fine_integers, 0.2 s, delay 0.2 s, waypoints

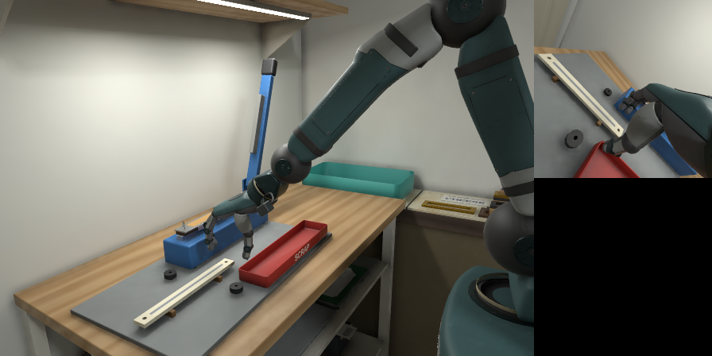R 575 68 84, 14 0 -99, 98 13 14, 65, tips 15 6 124, 24 85 126, 6 88 125. Base. Camera 100 649 435, 52 -81 -26, -85 -53 -4
57522,6768,8448,20020,22749,1347,6534,1513,601,12424,2369,8487,12552,628,8784,12515,0,0,0

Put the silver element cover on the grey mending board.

64005,212,12448,20273,21322,1530,4885,1512,1594,12427,2374,7724,12556,626,7787,12528,-16,0,-8
